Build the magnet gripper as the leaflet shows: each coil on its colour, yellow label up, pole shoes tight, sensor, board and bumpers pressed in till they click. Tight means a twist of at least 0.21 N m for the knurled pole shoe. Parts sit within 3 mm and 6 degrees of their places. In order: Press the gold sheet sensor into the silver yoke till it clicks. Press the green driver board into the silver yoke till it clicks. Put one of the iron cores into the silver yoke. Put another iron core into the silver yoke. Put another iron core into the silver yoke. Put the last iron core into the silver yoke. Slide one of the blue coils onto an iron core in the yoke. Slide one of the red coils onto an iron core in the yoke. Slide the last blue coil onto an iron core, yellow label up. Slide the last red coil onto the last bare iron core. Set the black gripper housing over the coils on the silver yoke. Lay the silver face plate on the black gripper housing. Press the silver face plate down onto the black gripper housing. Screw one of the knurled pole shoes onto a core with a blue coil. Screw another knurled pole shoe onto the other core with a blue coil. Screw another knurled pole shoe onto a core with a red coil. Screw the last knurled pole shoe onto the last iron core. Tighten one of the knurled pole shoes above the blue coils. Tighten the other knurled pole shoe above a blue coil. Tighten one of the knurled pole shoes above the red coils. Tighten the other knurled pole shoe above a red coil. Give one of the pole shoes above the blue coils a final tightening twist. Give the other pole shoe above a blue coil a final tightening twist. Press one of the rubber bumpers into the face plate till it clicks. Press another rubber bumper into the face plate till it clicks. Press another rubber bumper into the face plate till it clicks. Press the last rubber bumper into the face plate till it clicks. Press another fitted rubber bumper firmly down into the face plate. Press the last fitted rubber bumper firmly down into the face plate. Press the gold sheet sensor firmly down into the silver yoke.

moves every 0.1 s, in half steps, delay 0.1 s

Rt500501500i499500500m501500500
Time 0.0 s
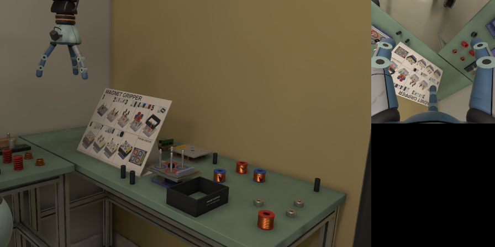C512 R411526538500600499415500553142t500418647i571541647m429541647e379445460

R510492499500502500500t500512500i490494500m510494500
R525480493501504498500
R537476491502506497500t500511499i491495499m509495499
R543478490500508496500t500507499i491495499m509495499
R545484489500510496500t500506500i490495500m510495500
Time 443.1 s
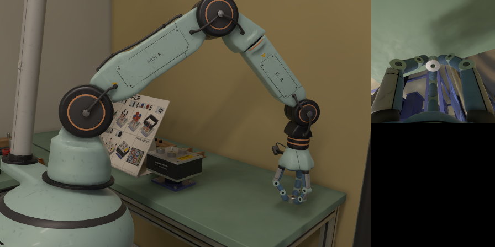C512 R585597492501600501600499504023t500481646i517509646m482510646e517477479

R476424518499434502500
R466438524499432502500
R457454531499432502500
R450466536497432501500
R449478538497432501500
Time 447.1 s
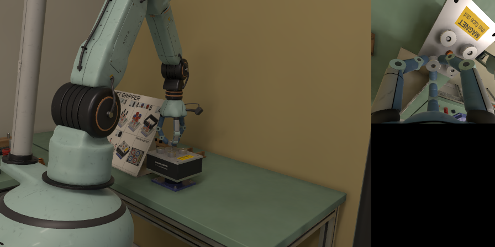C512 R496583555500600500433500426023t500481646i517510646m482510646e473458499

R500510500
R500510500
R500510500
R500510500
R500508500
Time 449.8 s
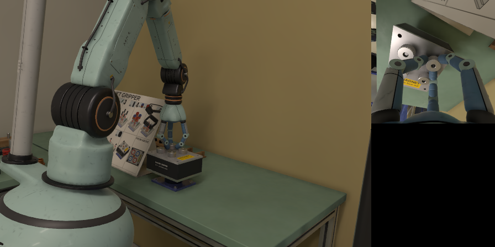C512 R496586555500600501586499551023t500481646i517509646m483510645e474459501

R503504499500522500500
hold
hold
R500500500
hold
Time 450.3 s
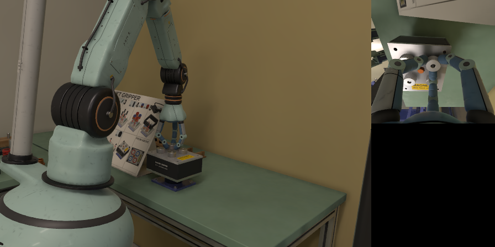C512 R496586555501600501594499535023t500481646i517509646m483510645e474459501

hold
hold
R500500500
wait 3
R501504498t500508496i489495495m510493495
R504506498t500502499i497499499m503498499
R504504498500496500500t500499500i501501500m499501500
R501504498500486500500t500497500i502502500m497502500
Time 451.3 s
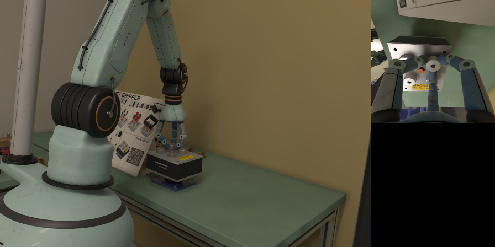C512 R496586555501600501594499535024t500480646i518510646m482510645e474459501

R501502498500450500500
R503496499498412499500
R502494501498394499500m500500501
R500496500498390499500i500499500m501500500
R500498500498388499500
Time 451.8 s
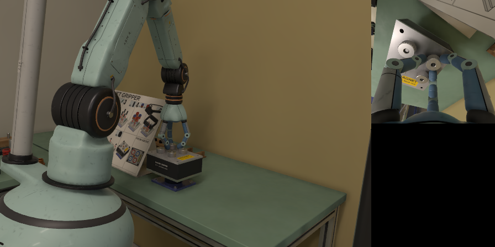C512 R496586555500600500550500586030t500477646i520512646m479512646e474459501

R500498500498392499500
R500500500498390499500
R500498500500388500500
R500498500500388500500i499499499
R500498500499390497500
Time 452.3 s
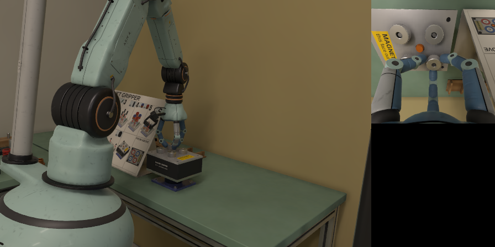C512 R496585555499600500451500587030t500477646i520512646m480511645e474458501

R500500500499390497500
R500500500500392500500
R500500500500390500500
R500500500501390498500
R500502500499392497500
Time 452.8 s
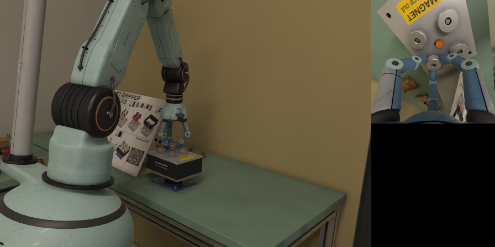C512 R496585555500600500400500501029t500477646i519511646m480511646e474458500

R500504500499390497500m500499500
R500504500500388500500
R501502498500398500500
R501500498500436500500
Rm501500500
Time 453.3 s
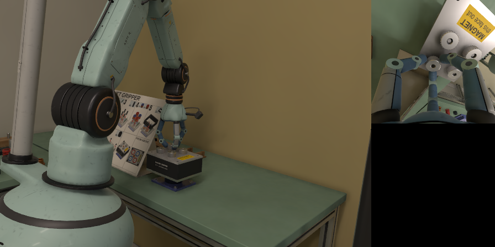C512 R496586555500600500443500418030t500477646i519511646m479511646e474459501

hold
hold
Rt500503501i498499501m499502501
hold
R500500500500502500500t500503501i497498501
R500500500500504500500t500499500i496498500
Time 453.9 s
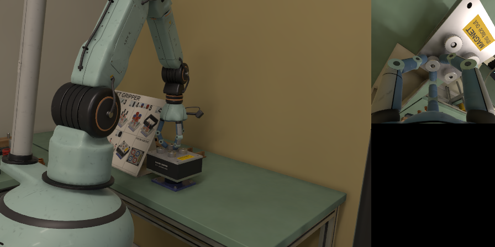C512 R496586555500600500446500416029t500479646i518511646m479512647e474459501

R500500500500506500500i496497500
R500500500500514500500t500503499i497498499m503498499
R500500500500552500500t500507498i493496496m507496497
R499500502500590500500t500508498i492496496m508495497
R499500502500606500500i491497496m508495497
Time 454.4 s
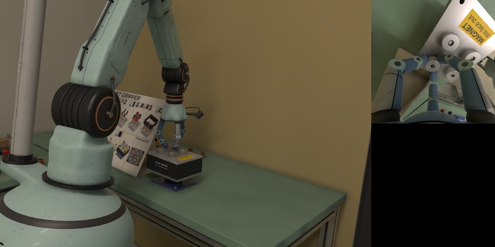C512 R497586555500600500424500435025t500481646i517508647m480512646e474459501

R499500502500610500500t500507497i489496495m508493496
R499500502502608501500t500508496i487495493m510492495
R501500503502610501500t500509496i485494493m511491495
R501500503501610503500t500510495i484494491m512490493
R501500503501610503500t500511495i482493491m514489493
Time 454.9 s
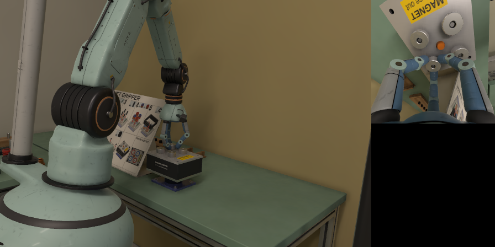C512 R496586554500600500403500523024t500482646i517508646m481513646e474459501

R502500504500610500500
R502500504500610500500
R502500504502610501500i482494491m513489493
R505500503502610501500
R505500503500608500500
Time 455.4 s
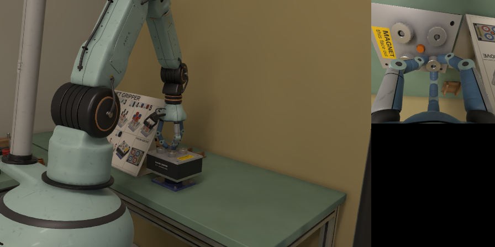C512 R496586555500600500481500598023t500482646i517508646m482512646e474459501

R505500503500610500500
R506500501502610501500
R506500501502612501500i481496491m511488493
R505500498502612501500
R505500498500602500500t501512494i480496490
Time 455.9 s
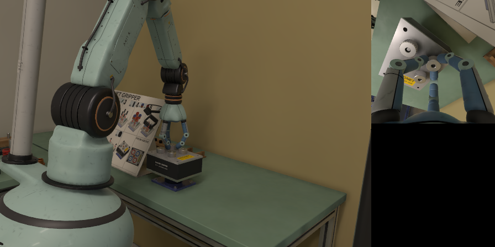C512 R496586555500600500575500566023t500481646i517507646m483512646e474459501

R505500498500564500500
hold
R505500496500504500500
Rt501513494i481497491m512491493
R501500498
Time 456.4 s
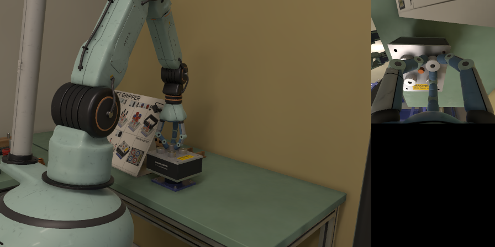C512 R496586555500600500595500532023t500481646i517507646m482511646e474459501

hold
hold
hold
R500500500500500500500
hold
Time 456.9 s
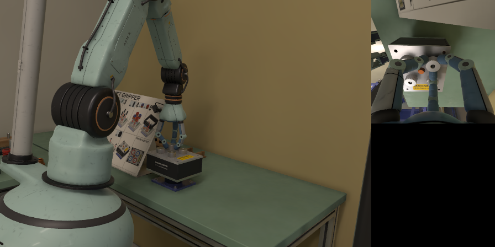C512 R496586555500600500595500532023t500481646i516508646m481511646e474459501

hold
Rt501512495i483494492m514490493
R500500500500500500500
hold
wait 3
R505500496500498500500t501506497i491497496m509494496
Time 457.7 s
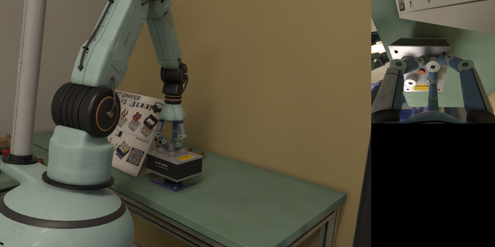C512 R495586556500600500595500531023t500482646i515509646m480511646e474459502

R507500495500496500500t500501500i499500500m501499500
R507500495501494498500t500498500i501501500m498501500
R505498496501486498500t500497500i502503500m496503501
R504496498500448500500m496503500
R501496498498410499500m500501500
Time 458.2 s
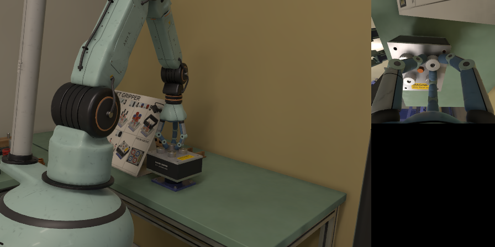C512 R496586555500600500591500542030t500477647i519511647m478512646e474459501

R501496498498394499500i500500499m501499500
R500498500500390500500t500501499
R500498500501390498500
R501498498501390498500i500498499
R501498498498388499500i499498499
